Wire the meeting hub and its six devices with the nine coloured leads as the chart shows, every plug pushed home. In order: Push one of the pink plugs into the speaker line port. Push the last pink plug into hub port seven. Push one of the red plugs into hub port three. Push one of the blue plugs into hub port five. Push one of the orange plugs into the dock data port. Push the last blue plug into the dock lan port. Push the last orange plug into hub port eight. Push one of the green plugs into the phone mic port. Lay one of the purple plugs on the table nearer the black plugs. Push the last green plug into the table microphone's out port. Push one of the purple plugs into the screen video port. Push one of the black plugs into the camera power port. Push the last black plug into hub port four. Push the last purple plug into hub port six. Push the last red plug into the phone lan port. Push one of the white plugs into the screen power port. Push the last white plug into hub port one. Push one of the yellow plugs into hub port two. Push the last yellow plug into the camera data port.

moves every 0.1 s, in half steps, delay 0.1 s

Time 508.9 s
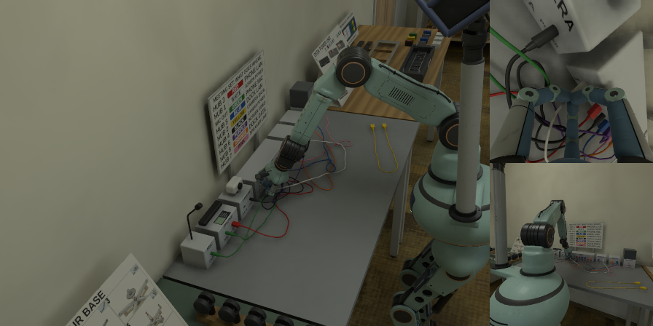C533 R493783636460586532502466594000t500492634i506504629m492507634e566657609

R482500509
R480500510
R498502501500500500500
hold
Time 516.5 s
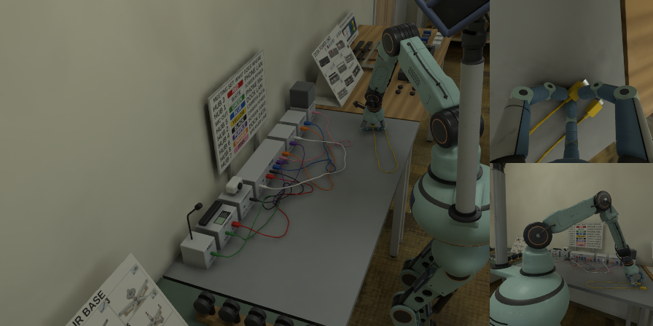C533 R616792747508591540594479528016t500486633i517510632m488508633e619664674

Rt500508494i487492492m513492490
R499506498t500509494i487492493m514491489
R500498500500500500500
R500490500t500506497i497499501m509494494
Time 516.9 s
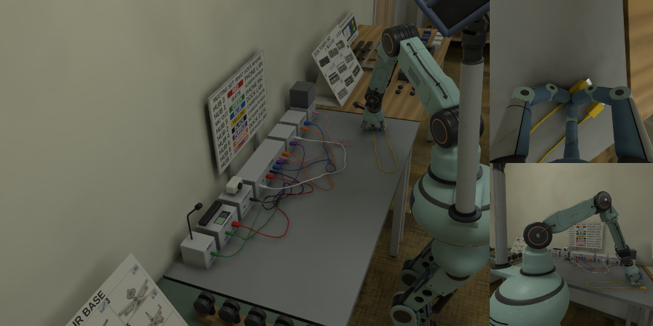C533 R616793746508591540594479528002t500490630i507504625m493505630e619664674

R500482500t500505498i499500502m508494495
R500480500
R500478500t500506497i498499500m508494494
R500478500i497499500m509494494
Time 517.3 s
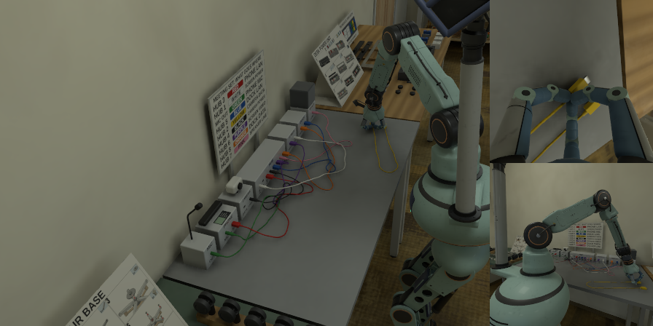C533 R616790746508591540594479528002t500490631i507504627m493505632e619661672

R500480500
R500484500
R502490499t500507496i496498499m510493493
R502496499
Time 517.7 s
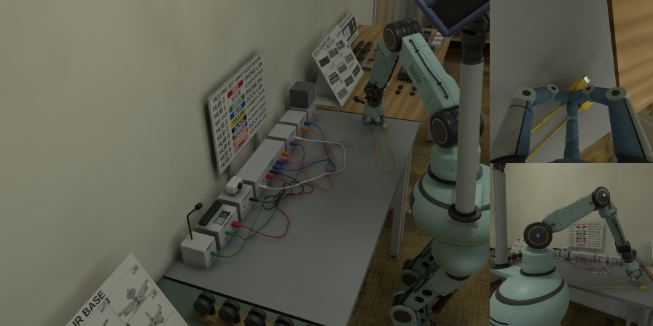C533 R616785747508591540594479528002t500490632i507503628m493506633e619658671

R500498500
hold
Rt500508495i495498497m510492491
hold
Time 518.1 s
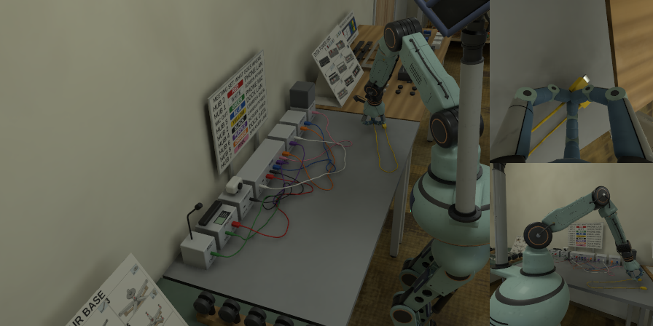C533 R616785746508591540594479528001t500491633i507503629m493506633e619658671

hold
R500492500
R499480498503500501500
R499466496504500500500
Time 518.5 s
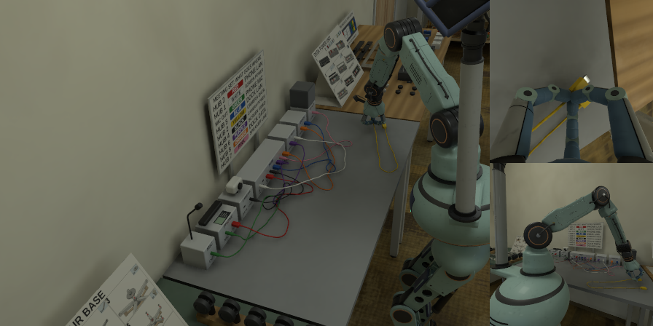C533 R616784746508591540594479527001t500491633i507503629m493506633e620657670

R493454494504498500500
R483444483504496499500
R469438469506492498500
R451442450505486496500
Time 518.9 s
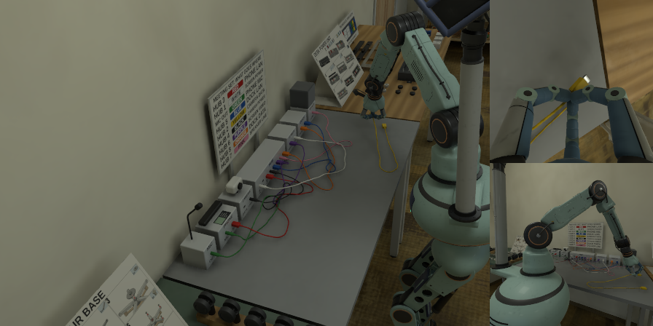C533 R615775745508590543593479528001t500491633i507503629m493506633e619650665

R434448433502482495500
R424458422500478496500t500509494i494497496m512491490
R420470417500474496500t500510493i493496495m513490489
R416478414500472496500t500511492i491496494m514489487
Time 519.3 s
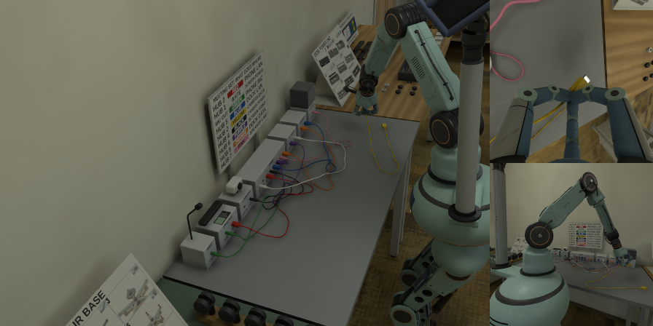C533 R599762729504588547587474542001t500491633i507503629m494506634e613637649

R414484413499472498500
R414490413499472498500m515489487
R415494415499472498500
R416496414500470500500
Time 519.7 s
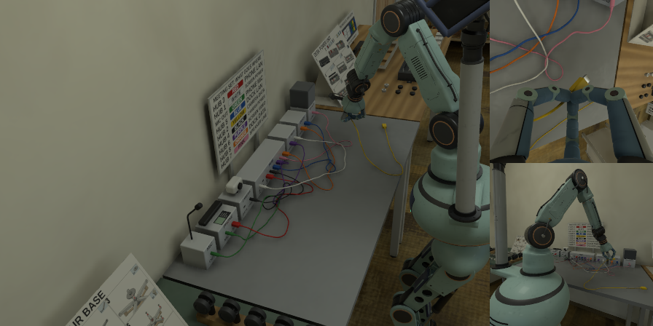C533 R580759711496588548576472559000t500491633i506503629m494506634e607632638

R415498415500470500500
R415502415500470500500
R413504415501468502500
R413506417499468503500
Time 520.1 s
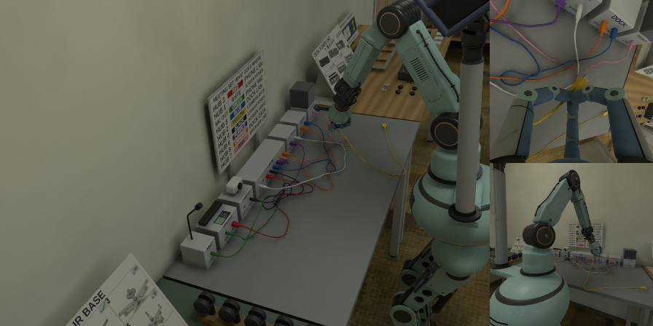C533 R561758692486587546561471574000t500492633i506503630m494506634e602630629

R413510417499470503500
R413512417500470504500
R412514418500470504500
R412516420500470504500
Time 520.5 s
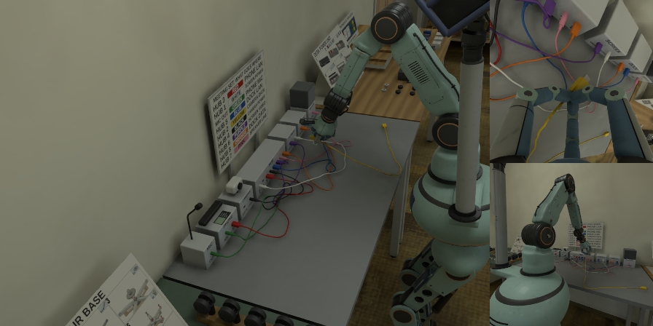C533 R542761674474587542543471586000t500492633i506503630m494506634e595632622

R410520420500470506500
R414524425498474507500
R418528428498476505500
R422530435498478505500
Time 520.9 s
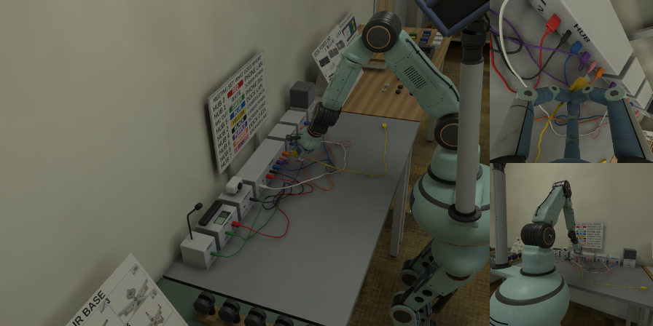C533 R523765657463586536526473593000t500492633i506503630m494506634e585638618

R428532444498480507500
R438536455500484504500
R449538466499486503500
R462538478499490503500
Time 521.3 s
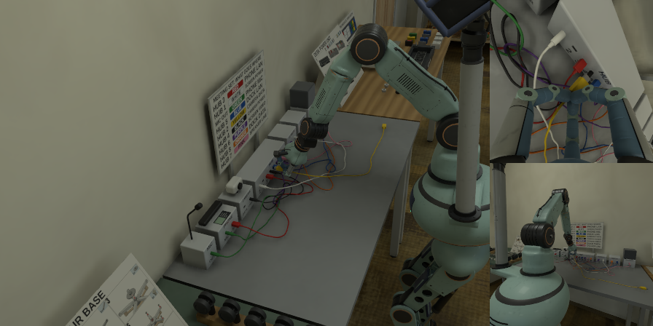C533 R508773645457585530514473595000t500492633i506503630m494506634e576646615

R473538485498494501500
R483530494t500510493i493496495m513490489
R491524499t500508495i494497497m511491491
R496516501
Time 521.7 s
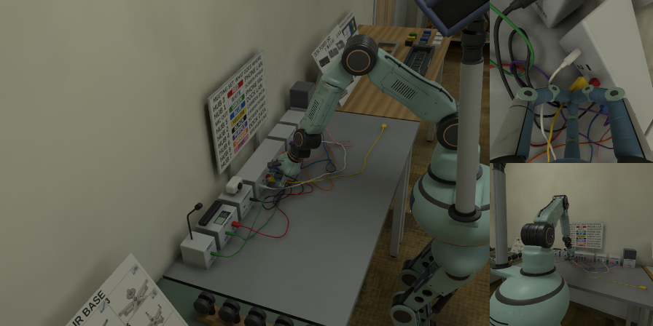C533 R503781642455585528510474596000t500492633i506503630m494506634e571652615

R498508501m511491490
Rt500509494i494497496
R500500500
hold
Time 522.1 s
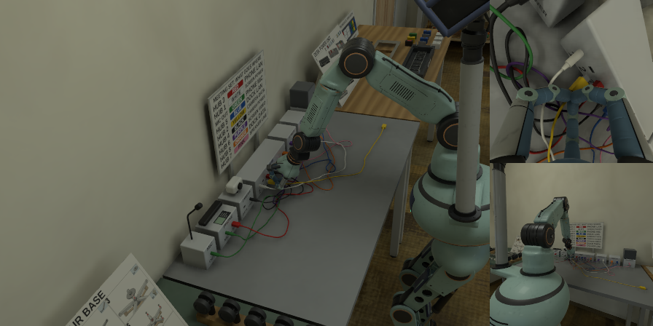C533 R503782642455585528510474596000t500492634i506503630m494506634e571653615

hold
hold
R494500502497500499500
R490500502496502500500
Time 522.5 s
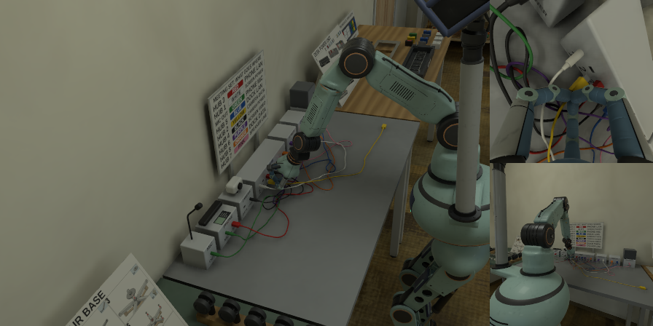C533 R502782642455585527510475596000t500492634i506503630m494506634e570653616

R488502502496502500500
R490502502496502501500
R493500503
R493500503498500501500
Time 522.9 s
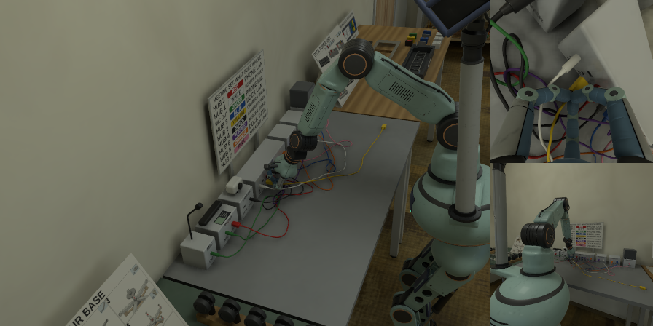C533 R500783643455586525512478597000t500492634i506503630m494506634e570654616

R491500504
R489500504
R493500503
R494500502t500510493i493496495m513490489
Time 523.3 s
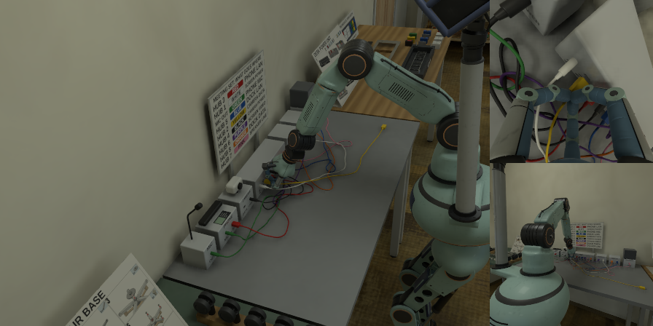C533 R499783643455586525511478597000t500492634i506503630m494506634e570654617

Rt500511492i491496493m514489487
Rt500512491i490495492m515488486
hold
R493500503
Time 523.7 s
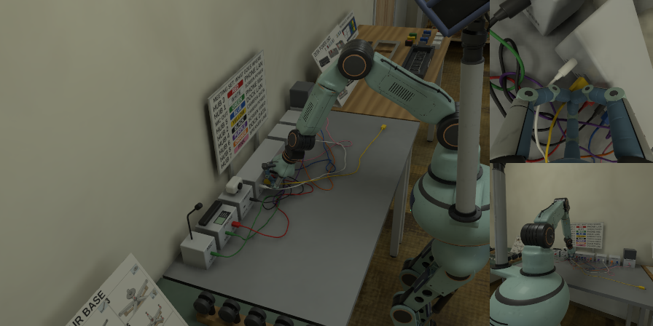C533 R499783643455586525511478597000t500492634i506503630m494506634e570654617

R489500504
R487498505
R485498506
R483500506
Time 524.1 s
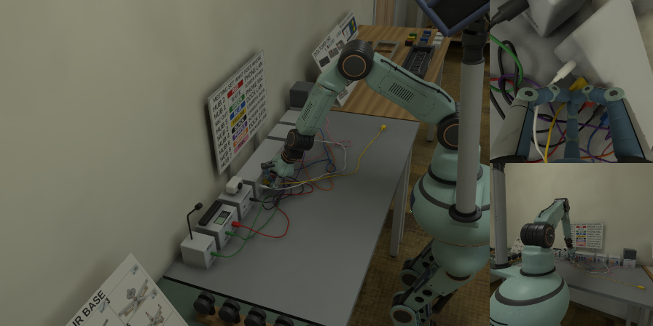C533 R497782644455586524511478597000t500492634i506503630m494506634e569655617

R485500506
R484500508
R480500510
R498502501500500500500
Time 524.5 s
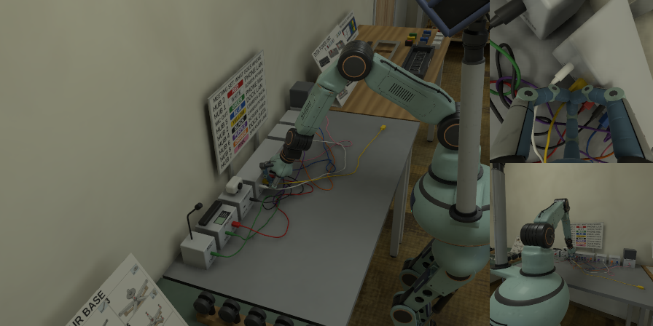C533 R497782644456586524511478597000t500491634i506502630m493505634e569655617

hold
hold
hold
hold
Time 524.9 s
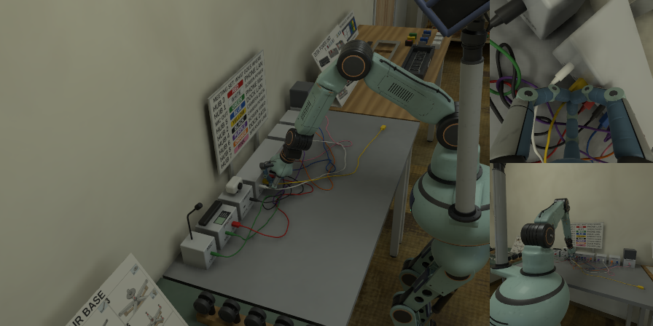C533 R497782644456586524511479597000t500491634i506503630m493506634e569655617

hold
R500500500
R502500499
Rt500511493i492496495m514490488
Rt500509494i494497496m512491490
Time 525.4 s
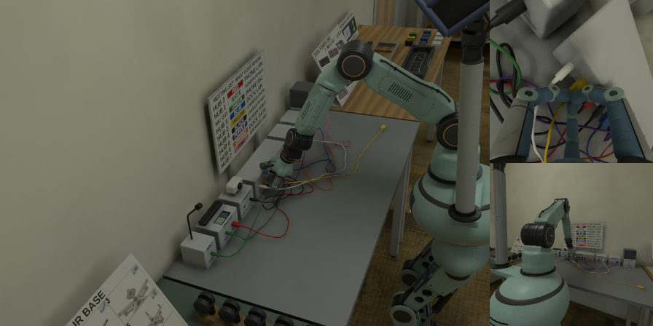C533 R497782644456586524511478597000t500492634i506503630m494506634e569655617

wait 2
Rt500508494i495498496m510491491
Rt500502496i500501499m503496494
Rt500495498i506504501m495500497
Rt500492499i507505502m492502498
Rt500492500i508505503m492502499
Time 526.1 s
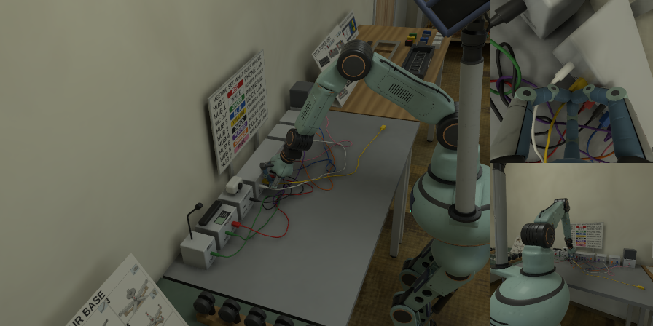C533 R497782644456586524511478597007t500488632i510505630m490506632e569655617

Rt500494501i506504503m495502501
Rt500496501m498501501
Rt500497501
R502496499t500492501i508505502m496502500
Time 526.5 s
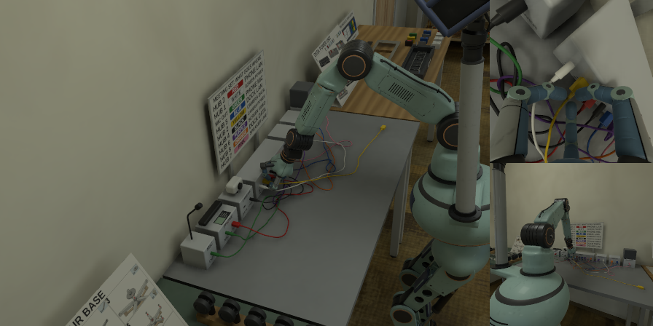C533 R497782644456586524511478597016t500483632i513508632m486508633e569655617

R505490496t500492501i509505502
R516482496t500493501i509505502m497502500
R529476502502502499500t500499500i507503502
R545476511501506497500t500503500i501500500
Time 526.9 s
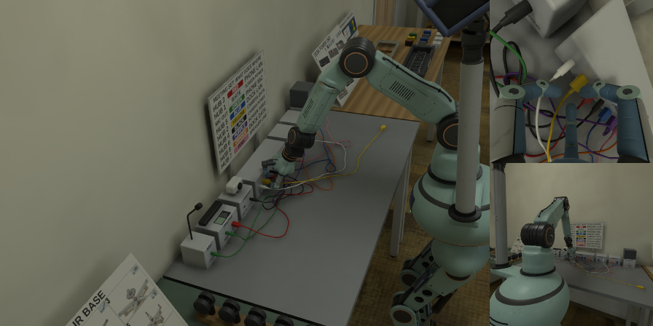C533 R500778643456586525512478597031t500475633i521513634m482510633e572651616

R560480522498510494500i497498499
R573482537498516494500t500503500i496498499
R585486549498522494500
R590492558500526494500
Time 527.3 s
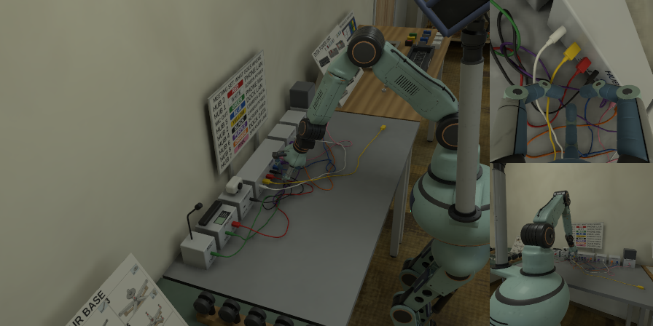C533 R516774651461588529522479595026t500479633i518511633m482510633e579643619

R595496565499530492500
R597498570499532492500
R595500571500532494500
R595502571500534494500
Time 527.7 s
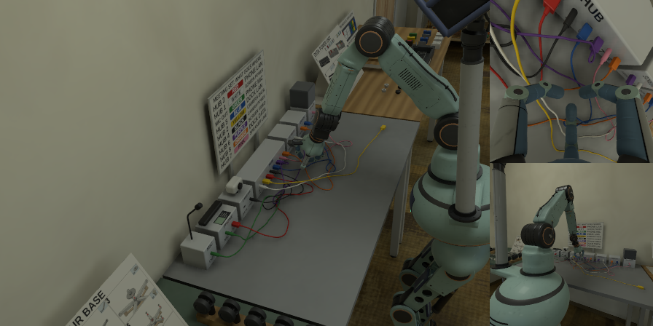C533 R536773666473590535542478588025t500480633i518511633m482510633e586639625

R593502572500536496500
R594502574502536495500
R591504573502536495500
R591506573502536495500
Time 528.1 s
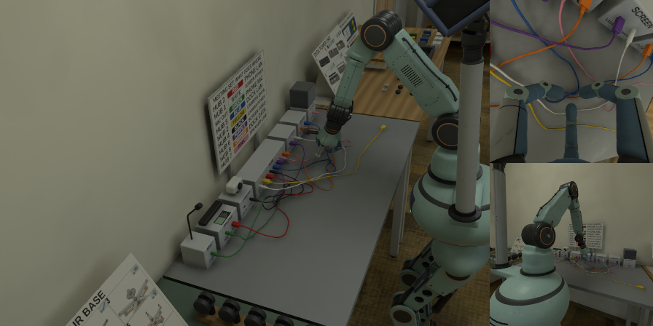C533 R557774682485590541563476574025t500480633i518511633m482510633e593638633

R589506573503536497500
R588506574503538497500
R588506574503538497500
R588508576504538499500
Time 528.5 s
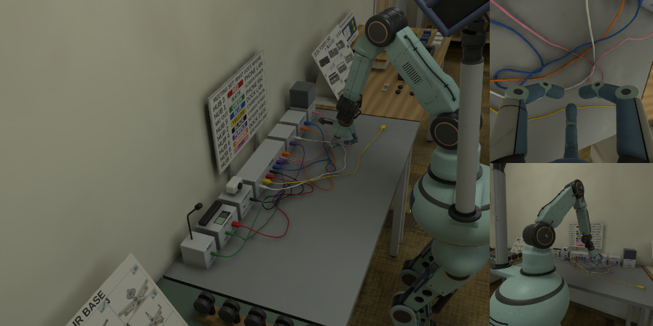C533 R576775698499590544580474554025t500480633i518511633m482510633e598640642

R586508577506538500500
R586508577506538500500
R586510575506536498500
R586512575506536500500
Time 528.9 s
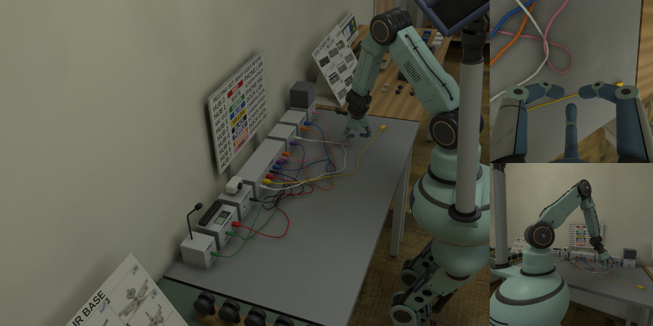C533 R596777714512588546592473528025t500480633i518511633m482510633e605644652

R584512575507536502500
R581514574507536502500
R572516567506532500500
R560518559506528500500
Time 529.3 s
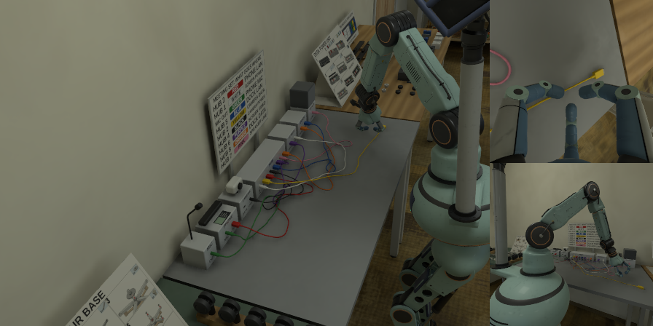C533 R614780730522587545596474502025t500480633i518511633m482510633e612650662

R551518549504524500500
R537520537504518500500
R525522527503512501500
R513520518503508501500
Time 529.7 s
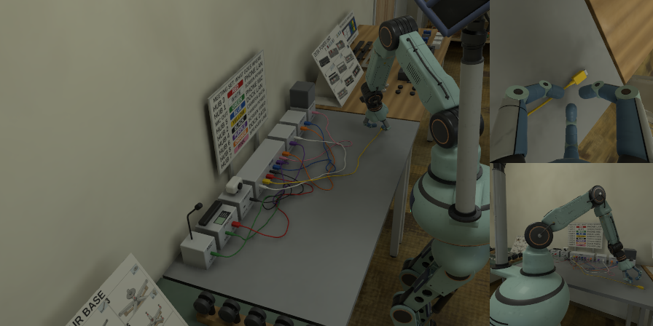C533 R623785739528586543596475488025t500480633i518511633m482510633e615657668

R505512509
R501504504
hold
hold
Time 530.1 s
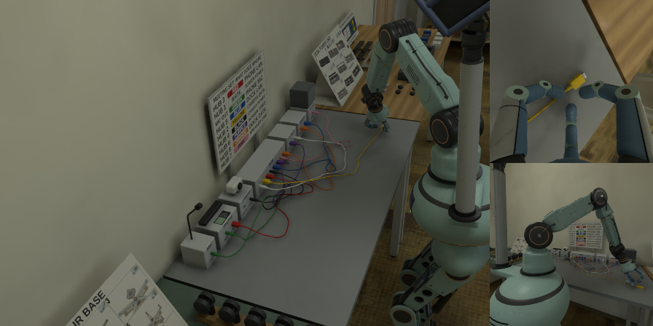C533 R624786740529585543596475486025t500480633i518511633m482510633e615658669

hold
R501504504
R505508507497500499500
R507512512
R508516516
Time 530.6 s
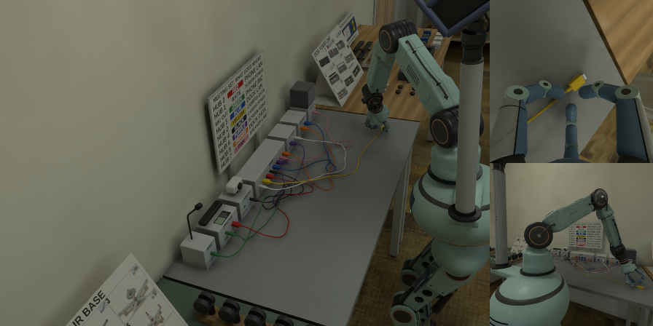C533 R625788741529586542596474486025t500480633i518511633m482510633e615660670

R507518514
R504518511
R500514506
R500512500t500504500i496497500m504498500
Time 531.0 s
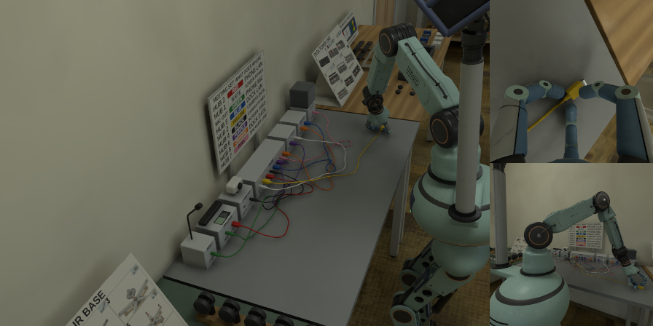C533 R626791744529586542596474486025t500480633i518511633m482510633e616664673

R499508498
R500508500t500504500i495497500m504498500
R500508500499500498500t500504500i495497500m504497500
Rt500504500i495498500m504497500
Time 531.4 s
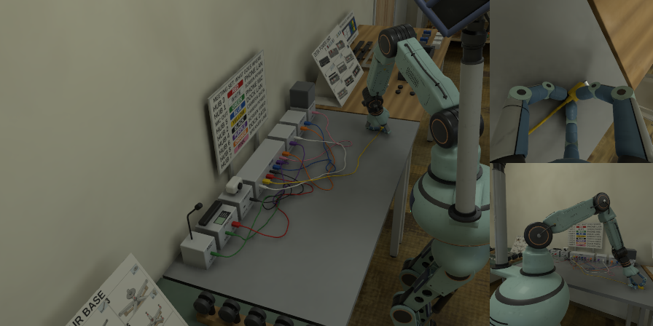C533 R626792744529586543596474486016t500485632i514508633m486508633e616664673

Rt500504500i499500500m500500499
Rt500504500
R501508502t500504500m499501499
Rt500501499i496498498m503498499
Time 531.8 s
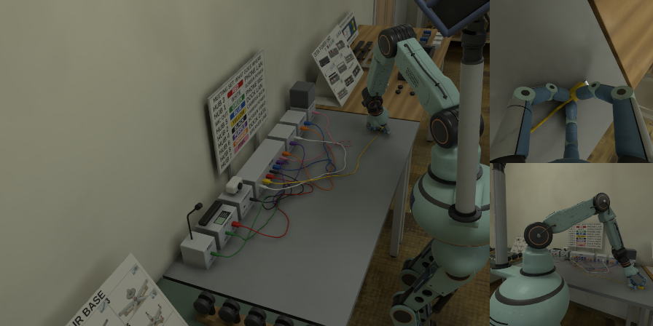C533 R625792744530586543596474486013t500489633i514508633m486508632e616665673

Rt500502498i494496497m506496498
R502504499
R503498501i495498498m505497498
R501490502t500503498i497499500m504497497
R501484502t500503498m503498498
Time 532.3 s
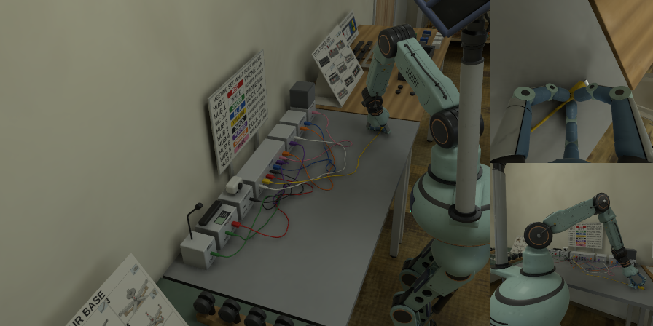C533 R626792744530586542596474486006t500490632i510505630m490506631e616664673

R500480500i497498499m504498498
R500478500t500503499i496498498m504497498
R500476500t500504498m505496497
R500480500
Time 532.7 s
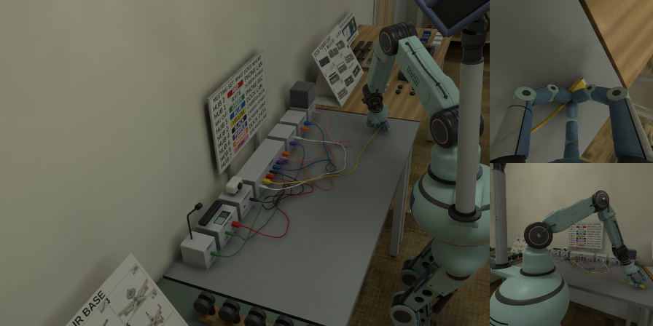C533 R626787744529586542596474486003t500491631i507504630m491506631e616660671

R500484500t500504498i498499499
R500490500
R500496500t500505497i497498498m506495496
R500498500t500504498i498499499m505496497
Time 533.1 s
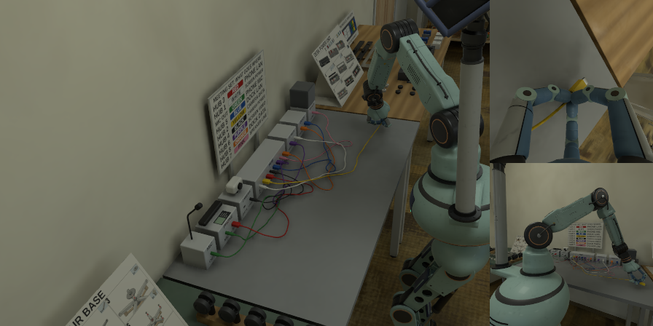C533 R626785744530586542596474487002t500491632i506504629m491506631e617659670

hold
Rt500505497i497498498m506495495
Rt500506496i495497497m508494494
Rt500507496
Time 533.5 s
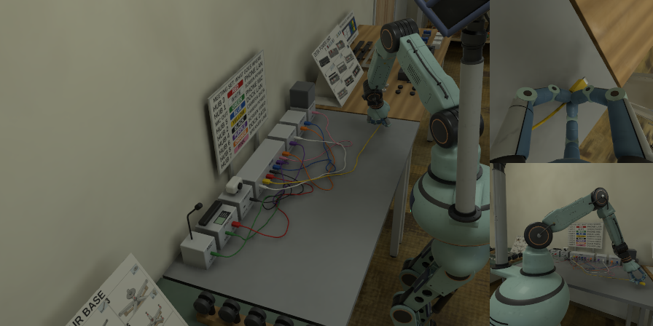C533 R626784744530586542596474486002t500491632i506504629m492506632e617659670

R500492500
R499480498503500501500
R499466496i494496496m509493493
R493454492504498500500
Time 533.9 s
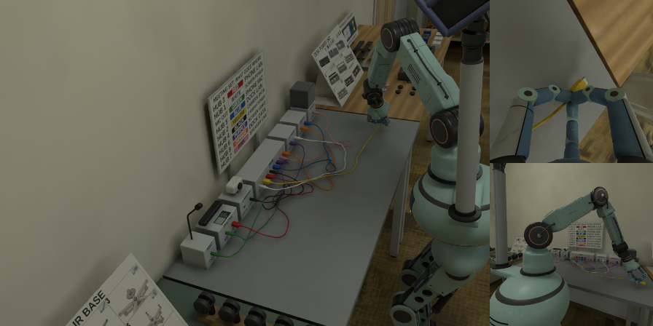C533 R626781743529585543596474486001t500492632i506504630m492507632e617655668

R481446477504494499500
R464444462502488499500
R447446445499482498500t500508494m510493492
R435452428499476496500t500509494i492495494m511492491
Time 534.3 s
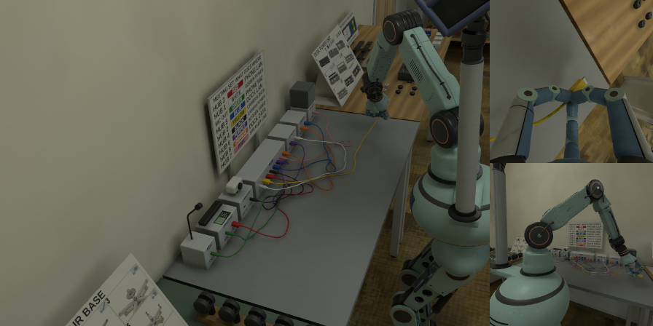C533 R620770737526584547596474492001t500492633i506504630m492507633e615644658

R427462419499474496500t500510493i491494493m512491490
R420470412497472497500m513491489
R418478411495470498500t500511492
R418484411495468498500i490494492
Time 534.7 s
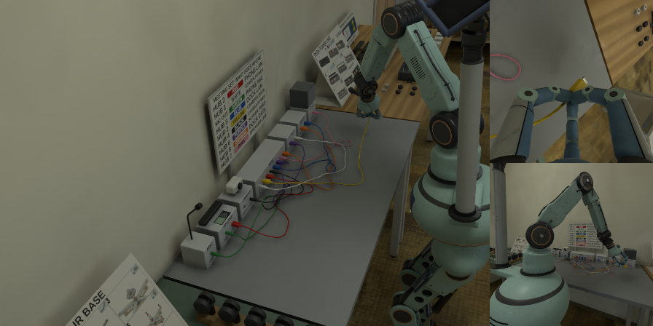C533 R603762720519584551595472512001t500492633i505504630m492507633e610635644

R418488411495468498500
R418490411497468497500
R415492410497466499500
R415494410496464501500
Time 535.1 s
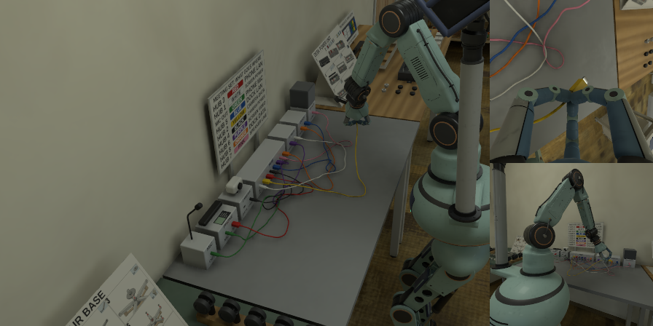C533 R585759701508585552589470535001t500492633i505504630m492507633e605630632

R415496410496464501500
R416498412498464501500
R416502412498466501500
R416502414498466501500
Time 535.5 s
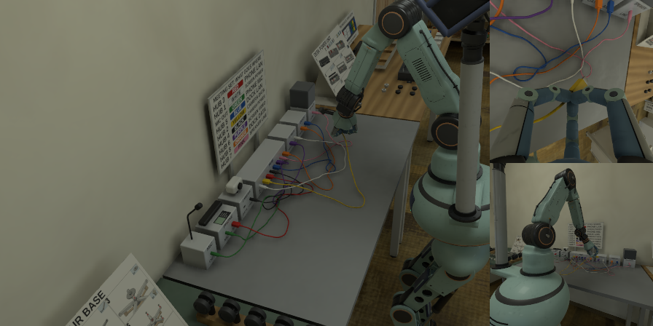C533 R566758681494585552576470557001t500492633i505504630m492507633e601628622

R416502412498464501500
R413504411497466503500
R414506413498466505500
R415508415500468504500
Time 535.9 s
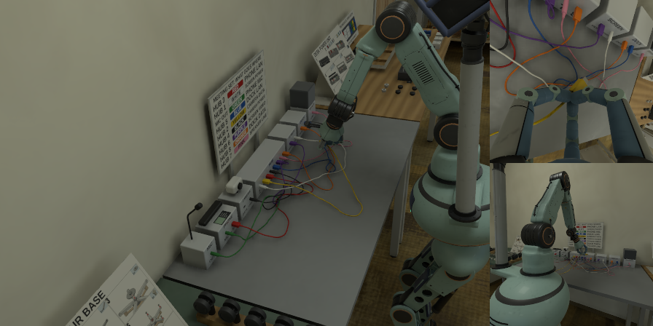C533 R547758662481586548560472575001t500492633i505504630m492507633e596629615

R413510415500468504500
R412512413500468504500
R412512413498470507500
R410514414498472507500
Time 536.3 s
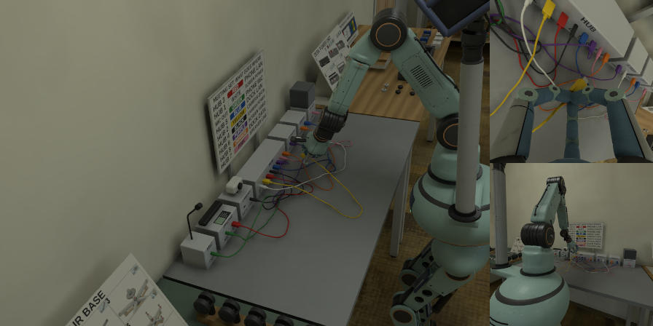C533 R529761643468585542542472587001t500492633i505504630m492507633e589632608

R410518414498472507500
R411520416500474506500
R415522421501476508500
R416526423499476509500
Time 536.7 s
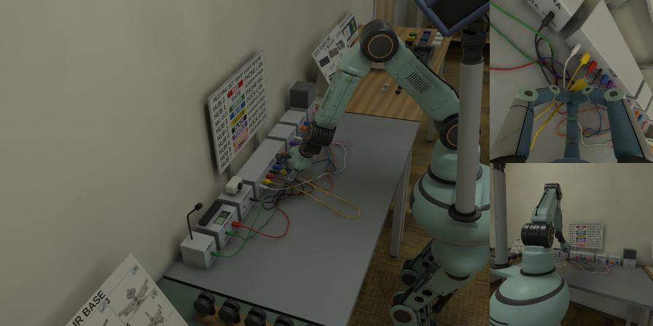C533 R509764625457583535526474593001t500492633i505504630m492507633e580639601

R421530431499480509500
R431532441500484506500
R439534450500486506500
R447534460500488504500
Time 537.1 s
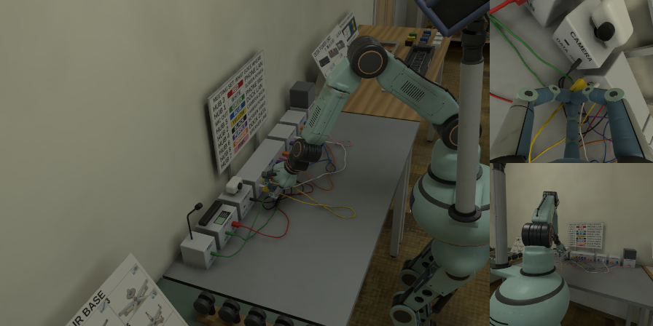C533 R495770611449581530515474595001t500492633i505504630m492507633e573646596

R460536472499490503500
R472536483499494503500
R482532492
R489526498500498500500t500508495i494496496m509492493
